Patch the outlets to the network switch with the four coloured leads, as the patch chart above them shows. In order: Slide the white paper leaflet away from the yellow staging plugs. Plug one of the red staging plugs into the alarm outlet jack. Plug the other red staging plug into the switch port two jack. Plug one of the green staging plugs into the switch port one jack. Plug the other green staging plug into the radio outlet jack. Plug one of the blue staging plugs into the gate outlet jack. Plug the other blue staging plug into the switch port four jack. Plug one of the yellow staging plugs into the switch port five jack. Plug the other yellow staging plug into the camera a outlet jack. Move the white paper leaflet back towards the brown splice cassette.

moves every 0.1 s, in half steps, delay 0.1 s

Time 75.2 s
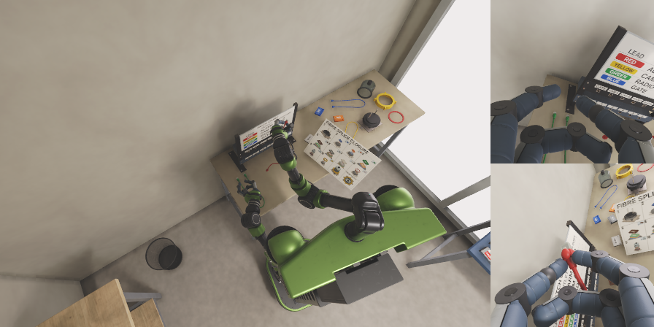C563 R544782445533554578566546441000t500486647i512508643m488478597e576833365 L489836388459539583580472553000t500513645i512479647m488521597e544862273

hold
hold
hold
hold
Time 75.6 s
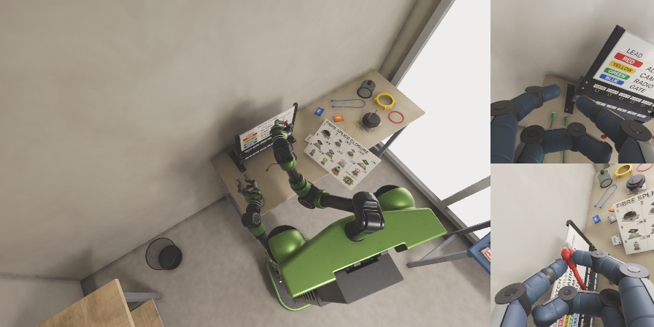C563 R543782445533554578566546441000t500486647i512508643m488478597e576833365 L490836389460539583581472552000t500513645i512479647m488521597e544862273

hold
R513500506499500502500 L502498501500500504500
R520502514496500503500 L500498504499502511500
R536504531494500504500 L497500510498504519500
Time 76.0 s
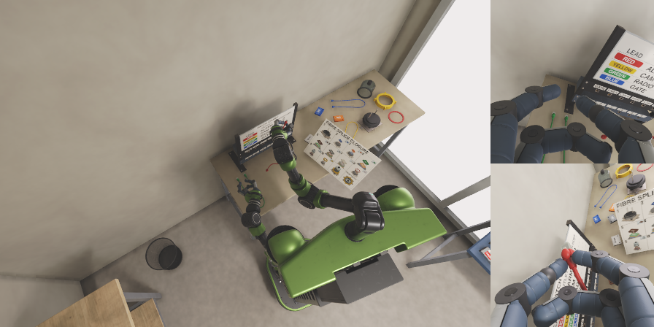C563 R543782445533554578566546441000t500486647i512508643m488478597e576833365 L490836389459539583581473552000t500513645i512479647m488521597e543862273

R550506549491502505500 L498500514496504527500
R568508566488502506500 L498500519497506534500
R580510579486502506500 L498498523496508540500
R586512584483500507500 L497498525495508542500
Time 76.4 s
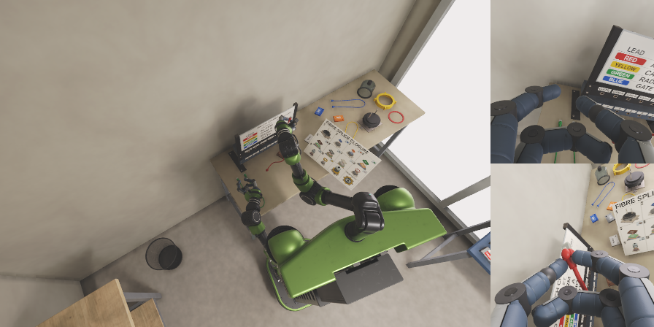C563 R551784453532558575564544438000t500486647i512508643m488478597e580832372 L488836391456534583585486551000t500513645i512479647m488521597e542862275

R585512581483500507500 L499496526494508544500
R578512573486500506500 L501498525495510542500
R567510564487502505500 L503496526497512543500
R549506546490500502500 L504496524497512543500
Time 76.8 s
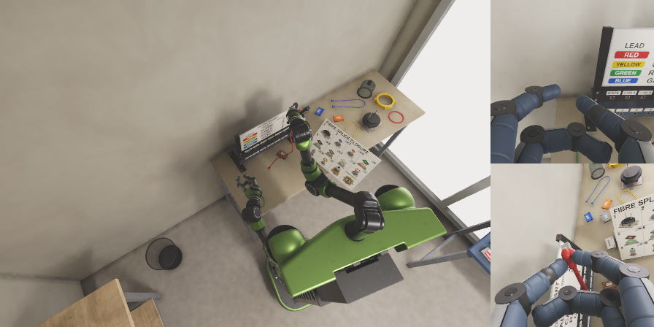C563 R565786468530567568562540433000t500486647i512508643m488478597e588830383 L488836396453524585588511546000t500513645i512479647m488521597e539863277

R534502530493500501500 L506496525495512542500
R518500513 L508496526495512542500
L509494527495512542500
L511496528495512542500
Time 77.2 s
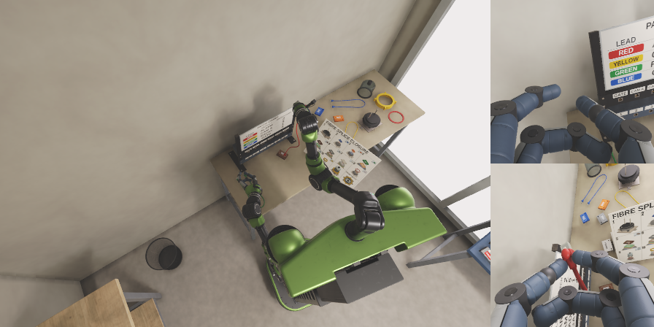C563 R572788475529571565562537431000t500486647i512508643m488478597e593828388 L489835402454514588585535539000t500513645i512479647m488521597e537863280

L514498527495514542500
L516498528495514542500
L518498527495516542500
L520498527495516542500
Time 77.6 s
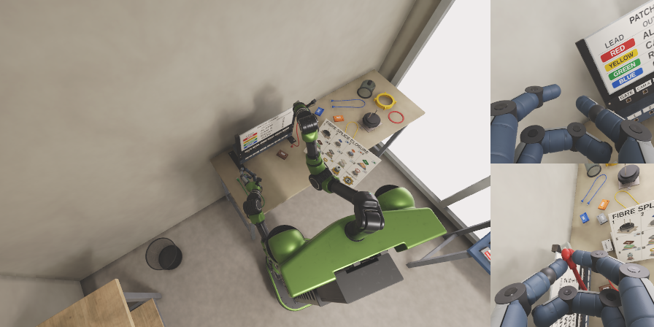C563 R572788475529571565562537431000t500486647i512508643m488478597e593828389 L490834406458506591577555532000t500513645i512479647m488521597e534864283

L523498527496516540500
L525500527494516539500
L525502526494516539500
L525502526493518541500
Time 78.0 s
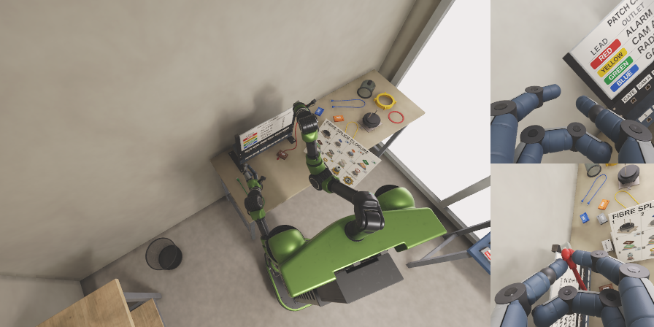C563 R572788475529571565562537431000t500486647i512508643m488478597e593828388 L494834412468499595561576522000t500513645i512479647m488521597e533864286

L527502526493518541500
L528504525494518539500
L530506526494518539500
L531508524492520539500
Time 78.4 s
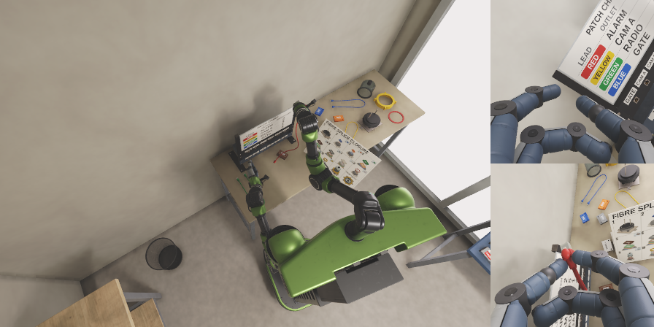C563 R572788475529571565562537431000t500486647i512508643m488478597e593828388 L499835417479496598542590513000t500513645i512479647m488521597e531864290

L531508524492520539500
L532508522492520539500
L532510520492520539500
L532512520492520539500
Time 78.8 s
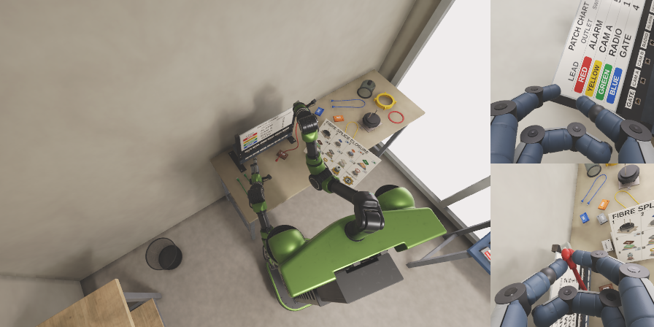C563 R572788475529571565562537431000t500486647i512508643m488478597e593828388 L505837422492496600520598505000t500513645i512479647m488521597e530864294

L532512520492522539500
L533514518492522539500
L534516517491522538500
L532516516491522538500
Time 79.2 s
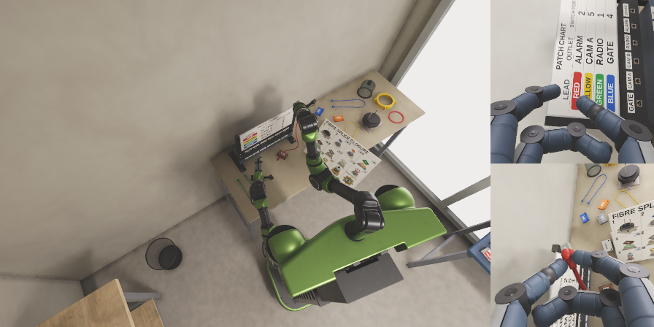C563 R572788475529571565562537431000t500486647i512508643m488478597e593828388 L511839426506501600497600499000t500513645i512479647m488521597e529864298

L532518516491522538500
L533520514491522538500
L531520513491522538500
L532520511490522535500
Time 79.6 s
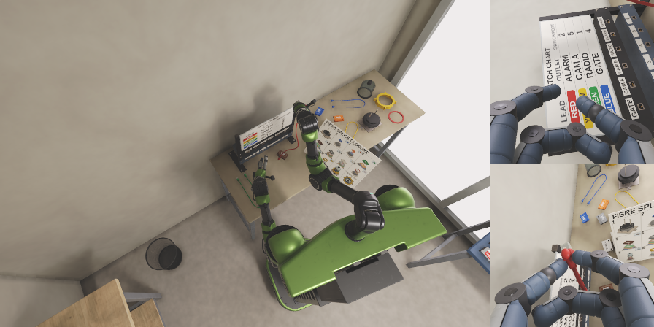C563 R572788475529571565562537431000t500486647i512508643m488478597e593828388 L517843429518509598473596496000t500513645i512479647m488521597e528863302

L531520510490522535500
L529520509489524537500
L528522507489524537500
L526524506487524536500
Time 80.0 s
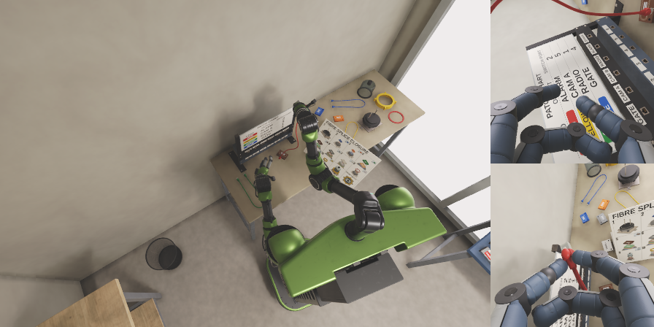C563 R572788475529571565562537431000t500486647i512508643m488478597e593828388 L522847431527519594455589495000t500513645i512479647m488521597e528863306

L527522504488524534500
L525520503487524536500
L523522502487524536500
L523522502487524536500
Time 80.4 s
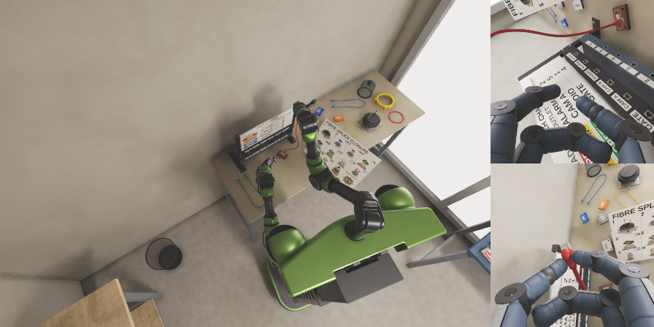C563 R572788475529571565562537431000t500486647i512508643m488478597e593828388 L526851432535533588435576497000t500513645i512479647m488521597e528862310

L522522500488522534500
L521522499486524533500
L519520498486524533500
L515520496483524534500
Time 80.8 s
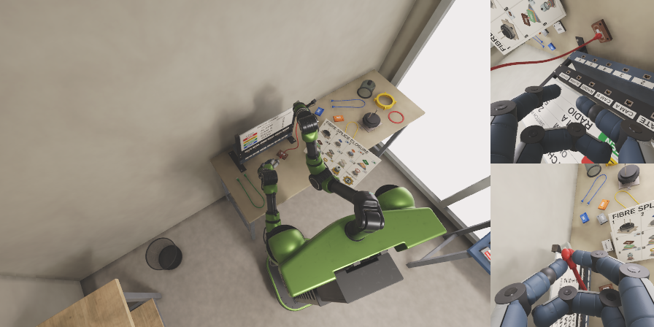C563 R572788475529571565562537431000t500486647i512508643m488478597e593828388 L531857433539550578419558503000t500513645i512479647m488521597e529861314

L514520494483522534500
L512516494485522531500
L512514494487520527500
R501498498 L509510495490514520500
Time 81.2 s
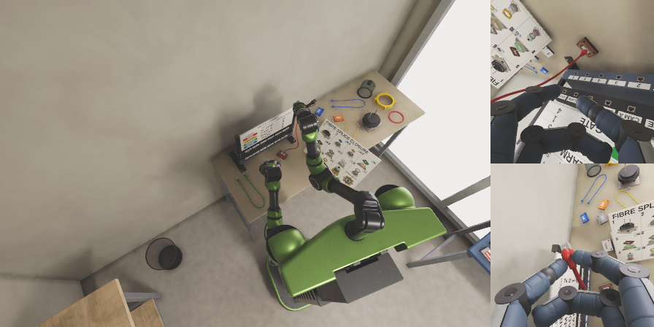C563 R572788475529571565562537431000t500486647i512508643m488478597e593828388 L533861432537565566409541511000t500513645i512479647m488521597e530860318

L507506495493510514500
hold
hold
hold
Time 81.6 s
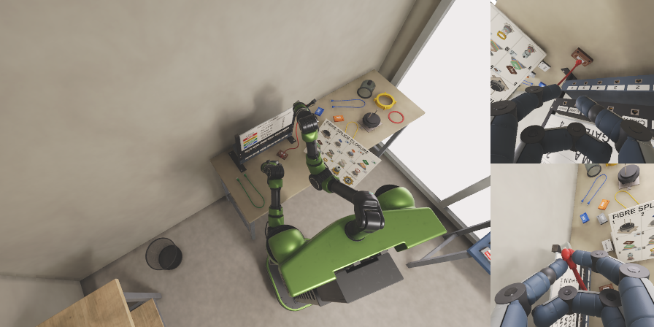C563 R572788475529571565562537431000t500486647i512508643m488478597e593828388 L534862431535572560407532516000t500513645i512479647m488521597e531859320

hold
hold
R502498496
hold
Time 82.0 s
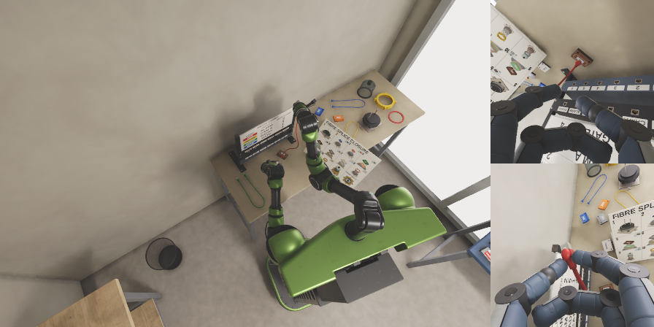C563 R572788475529571565562537431000t500486647i512508643m488478597e593828388 L534862431535572560407532516000t500513645i512479647m488521597e531859320

hold
hold
R502498496
L502502501501502503500
L503508508501504503500
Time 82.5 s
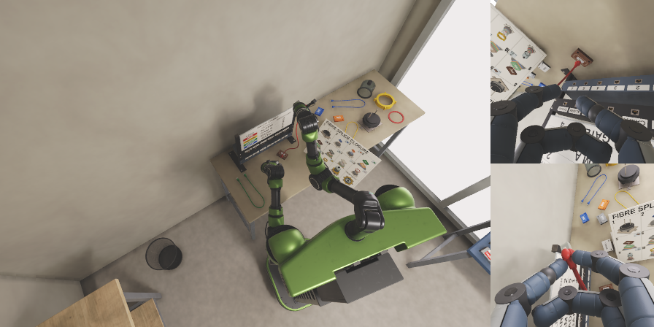C563 R572788475529571565562537431000t500486647i512508643m488478597e593828388 L534862431535572560407532516000t500513645i512479647m488521597e531859320

L505520518503508504500
L508534533504512506500
L510548545505518507500
L513556551505520507500
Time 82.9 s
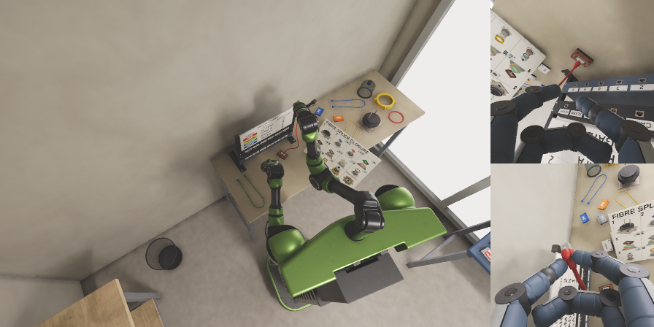C563 R572787475529571565562537431000t500486647i512508643m488478597e593828388 L535866435536572559407530520000t500513645i512479647m488521597e531859320

L513560555505520507500
L515560556507520508500
L516560554507520508500
L519560553507520508500
